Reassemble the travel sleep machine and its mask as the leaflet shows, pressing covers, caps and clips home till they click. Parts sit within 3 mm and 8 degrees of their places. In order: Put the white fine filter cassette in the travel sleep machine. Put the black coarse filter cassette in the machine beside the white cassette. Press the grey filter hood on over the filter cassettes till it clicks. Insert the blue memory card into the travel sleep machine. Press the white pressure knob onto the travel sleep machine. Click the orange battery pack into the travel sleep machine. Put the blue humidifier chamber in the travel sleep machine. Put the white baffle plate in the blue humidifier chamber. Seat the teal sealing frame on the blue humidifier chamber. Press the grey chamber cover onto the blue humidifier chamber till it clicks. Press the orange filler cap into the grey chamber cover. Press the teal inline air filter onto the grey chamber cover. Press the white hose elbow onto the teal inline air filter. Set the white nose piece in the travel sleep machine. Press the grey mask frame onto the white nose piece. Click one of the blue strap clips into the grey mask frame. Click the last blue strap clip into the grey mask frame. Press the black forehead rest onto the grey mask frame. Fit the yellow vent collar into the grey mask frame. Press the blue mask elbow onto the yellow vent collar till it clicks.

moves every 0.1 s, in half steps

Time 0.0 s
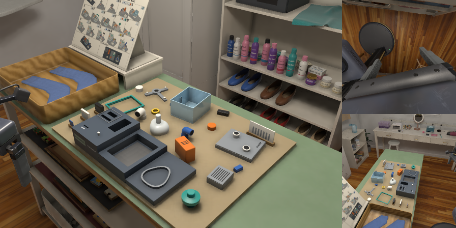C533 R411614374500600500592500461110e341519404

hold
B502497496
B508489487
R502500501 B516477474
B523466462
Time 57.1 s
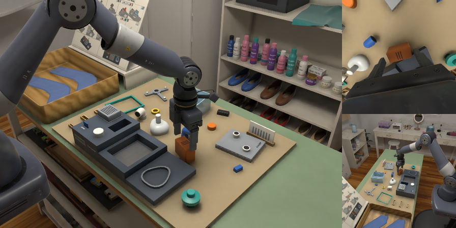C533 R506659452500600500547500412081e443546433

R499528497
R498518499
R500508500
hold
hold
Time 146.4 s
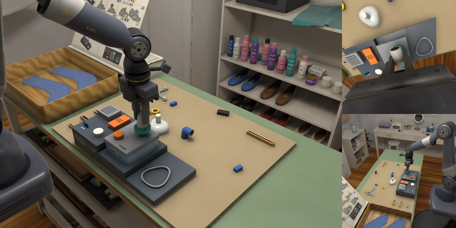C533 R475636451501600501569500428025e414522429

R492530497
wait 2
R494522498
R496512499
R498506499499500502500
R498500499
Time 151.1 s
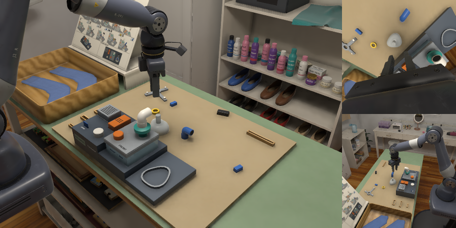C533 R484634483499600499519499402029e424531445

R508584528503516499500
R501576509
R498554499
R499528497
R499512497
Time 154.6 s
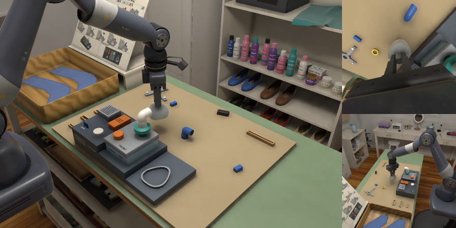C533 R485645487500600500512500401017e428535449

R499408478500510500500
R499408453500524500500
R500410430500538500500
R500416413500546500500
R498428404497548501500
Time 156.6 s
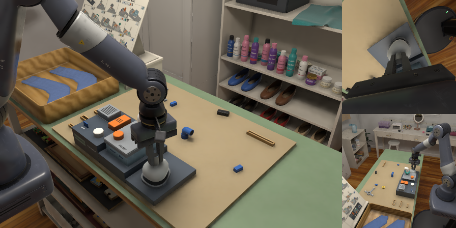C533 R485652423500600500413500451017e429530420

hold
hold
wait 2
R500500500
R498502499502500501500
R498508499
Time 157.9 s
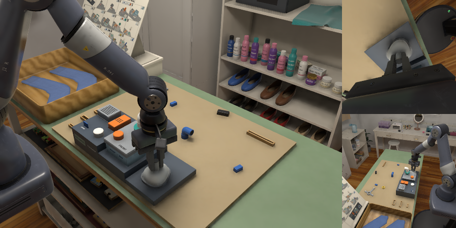C533 R485657423500600501413500451017e432532420

hold
R498500499500500500510
R498500499500500500509
R500500500
hold
hold
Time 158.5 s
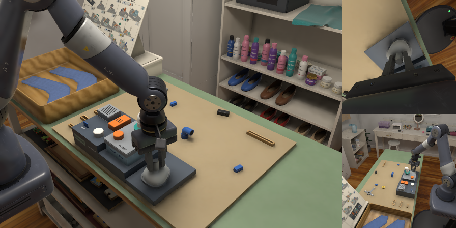C533 R485657423499600501413500451026e432532420

hold
R498490499500500500540
R498478499500500500540
R499454502500500500540
R500430506500500500540
R499414527500500500540
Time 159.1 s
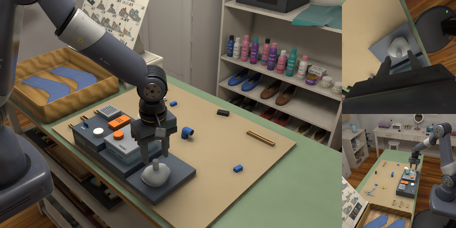C533 R485647424500600501413500451053e426528420

R497412554500502500540
R496412587500502500540
R497416609
R497434621
R496454623
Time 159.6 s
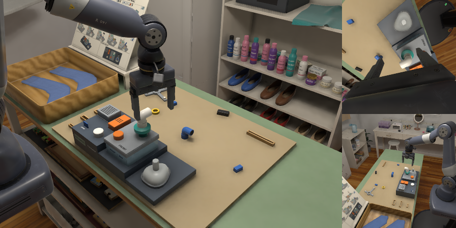C533 R484625448500600500412500452098e415523427

R496478625
R496494623
R496500623
R495502623
R496510623
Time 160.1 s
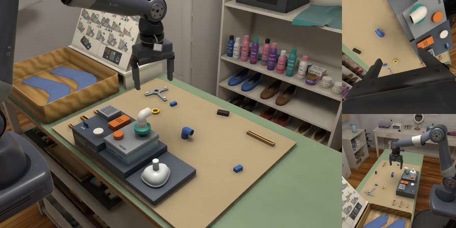C533 R484622482500600500412500452102e419528441

R496524623500502500500
R497548621
R497572621
R497584621
R495590621
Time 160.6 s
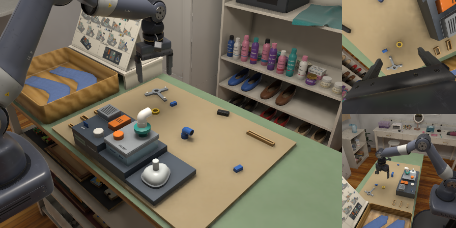C533 R483634513500600499412499453102e428544463

R497590621
R498588620
R498586613
R497580598
R499556565
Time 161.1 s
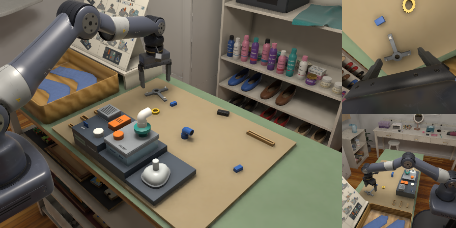C533 R482660548500600499412499453102e433575485

R501532534
R503512509503502499500
R502504501
hold
hold
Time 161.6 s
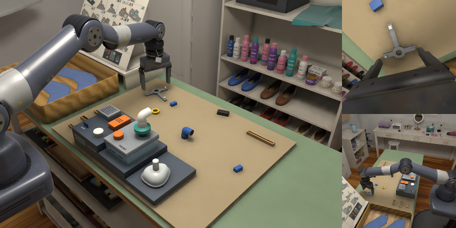C533 R482665553500600500412500453102e433583488

hold
hold
hold
R501496496
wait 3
R499502496
R497508495
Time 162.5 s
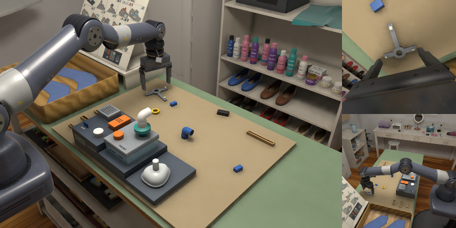C533 R482665552500600500412500453102e433582487

R499518496
R499524497
R499520497
R499512497
hold
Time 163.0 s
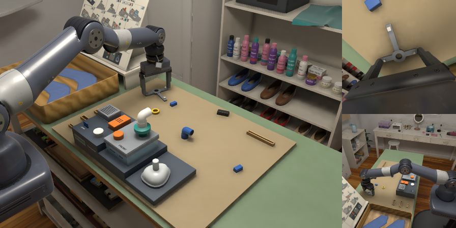C533 R482670552500600500412500453102e433585488

R501500498
R501498498500500500460
R499500497500500500460
R499498497500500500460
R499498497500500500490
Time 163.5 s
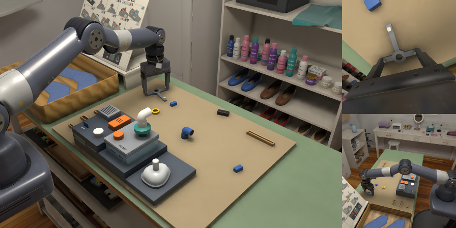C533 R482670552500600500412500453089e434585488

R501498498500500500490
R501498498500500500490
hold
R499498497
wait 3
R499490496
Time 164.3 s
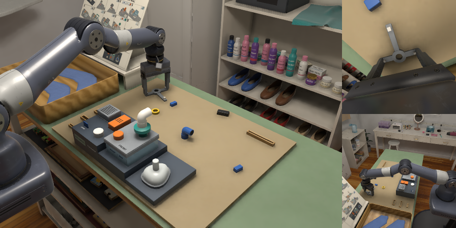C533 R482670552500600500412500453089e434585488

R499476491500498500500
R501450471500488500500
R502428444500478500500
R503412410502464501500
R502408387500454500500
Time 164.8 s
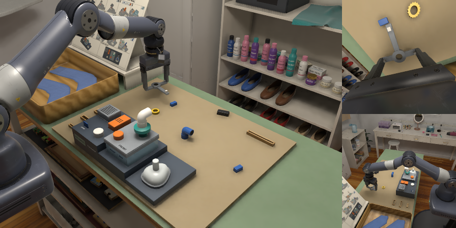C533 R483656541500600500421500439089e432565480

R504408377499450502500
R502408374497450501500
R503408372498448499500
R502412374498448499500
R503420372497448501500
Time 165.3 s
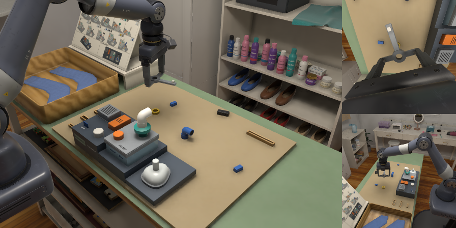C533 R483631507501600500458501409089e425537456

R503436372497448501500
R504462375499448502500
R504484375500448500500
R504496375498448499500
R503498372498448499500
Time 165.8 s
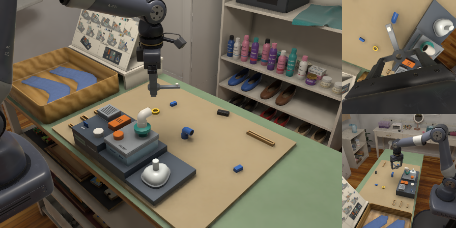C533 R484622473500600500506500400089e417526437

R504498375498450499500
R504498375498450499500
R504498375498448499500
R503502379498448499500
R503514385498452499500
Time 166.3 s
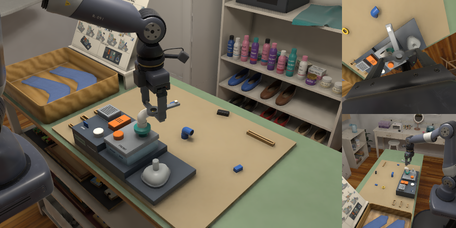C533 R484622439500600500552500414089e412521424

R504530400499458502500
R504554432499472502500
R502576463498484499500
R501584485
R499576496
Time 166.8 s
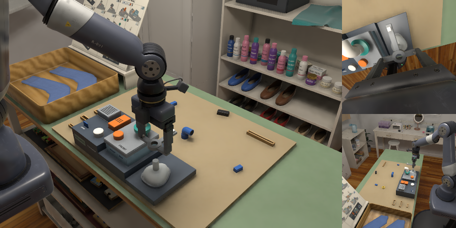C533 R485638423500600500570500428089e420525419

R500554500
R499530502
hold
R498502499
hold
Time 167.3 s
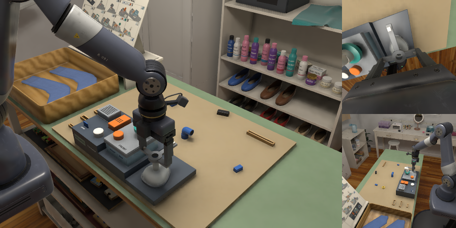C533 R485646423500600500570500428089e425527420

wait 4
R499500502
hold
hold
hold
R498500499
R498502499
R498506499
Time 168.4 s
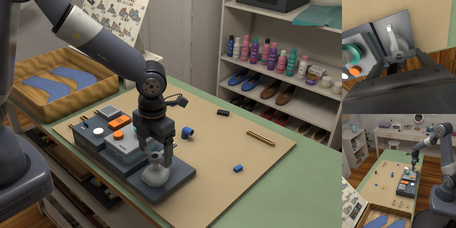C533 R485647423500600500570500428089e425527420

R500510500
R500512500
R500510500
R498506499
hold
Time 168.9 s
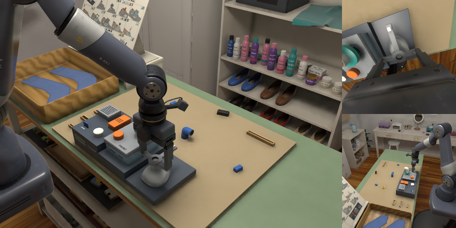C533 R485649423500600500570500428089e427528420

hold
hold
R500512500
R500524500
R500528500
R498528499
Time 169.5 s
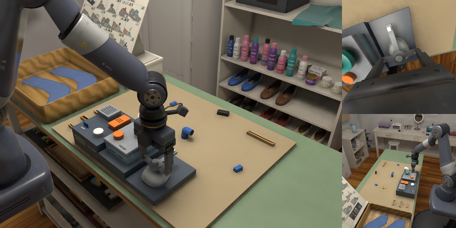C533 R485654423500600500570500428089e430530420

R498518499
R498510499
R498514499
R498524499
R498530499
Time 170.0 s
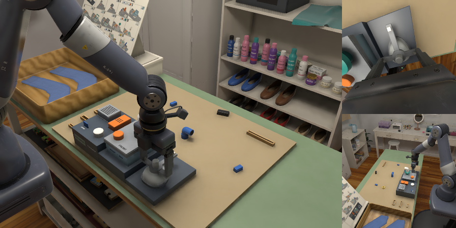C533 R485656423500600500570500428089e432531420

R498536499
hold
R498534499499502502500
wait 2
R498516499
R498500499
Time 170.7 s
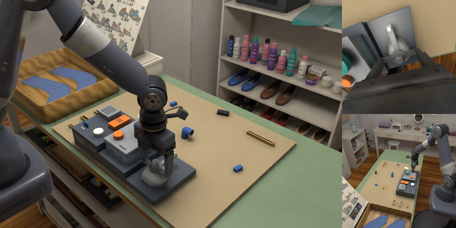C533 R485656423500600500569500428089e432532420

R498494499
R498490499
hold
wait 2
R498498499
hold
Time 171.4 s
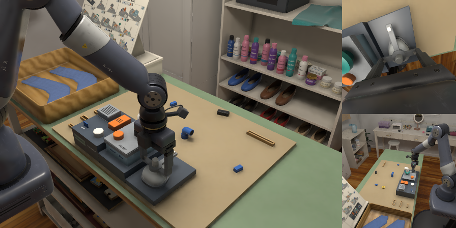C533 R485655423499600500569500428089e431531420

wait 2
R500502500
R500506500
hold
R498504499500498500510
R498502499
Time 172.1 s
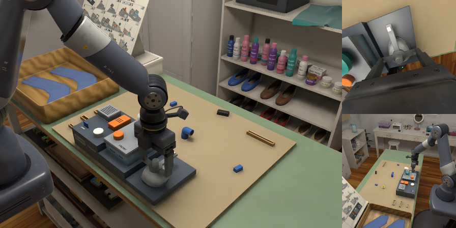C533 R485656423499600500570500428091e432531420

hold
hold
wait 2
R500490500
R500478500
R506458502500496500500
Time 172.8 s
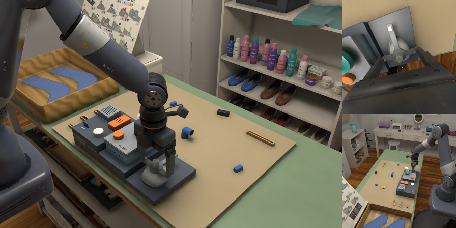C533 R485654423499600500570500428099e430530420

R520444504502486501500
R549452510502468501500
R577470515504450501460
R597488520506438502460
R607498521506432500460
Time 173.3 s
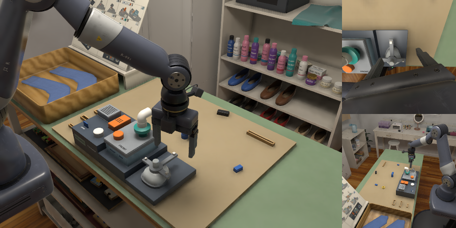C533 R501644427498600502590503457088e435533421

R609506522506430500460
R611516522506428500460
R609540522507428498468
R607562521508430496500
R601576519508434496500
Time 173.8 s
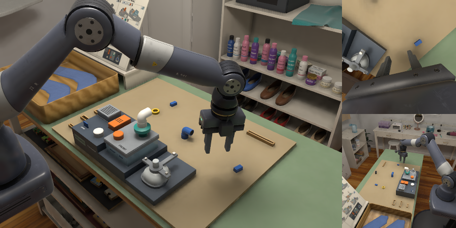C533 R528650432495600506599504517047e457558423

R587574517508444496500
R559556512506460496500
R532530506504478495500
R512508502501492496500
hold
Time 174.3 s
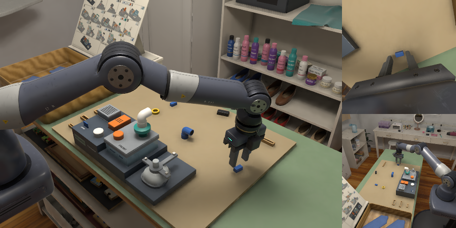C533 R545665435494599508585501553038e468580424

hold
hold
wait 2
R498504499
R497512501
R497522501
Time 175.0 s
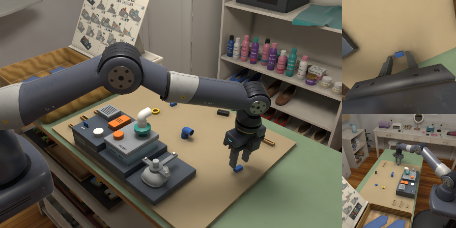C533 R545666435494599508585500553038e468581424

R498528499
R498522499
R498512499
R498506499
hold
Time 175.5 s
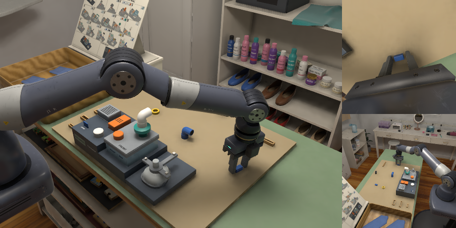C533 R545671435494599508585501553038e469584424

hold
R498498499500500500462
hold
hold
hold
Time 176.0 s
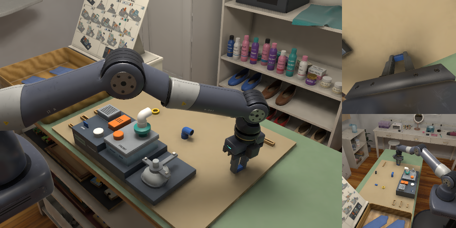C533 R545672435494599508585501553026e469584424

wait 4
R496496499
hold
hold
hold
R489490501500498500500
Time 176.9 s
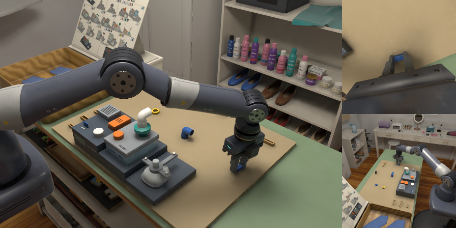C533 R545671435494599508585501553025e469584424

R475476498
R446450497500496500500
R420428494500492500500
R399412493500490500500
R389412492499490502500
